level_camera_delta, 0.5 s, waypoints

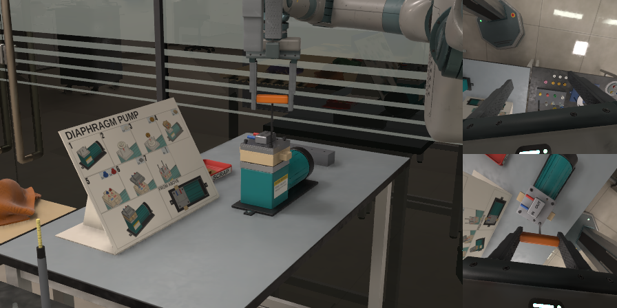R 101 357 1564, 0 100 0, 99 0 -13, 79. L 45 108 903, 0 100 0, -25 0 -97, 128. Base. Camera 640, 0 30 96, 100 0 0

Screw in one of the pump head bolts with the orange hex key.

R500496500500382500490 L500500500500500500500 B500500500
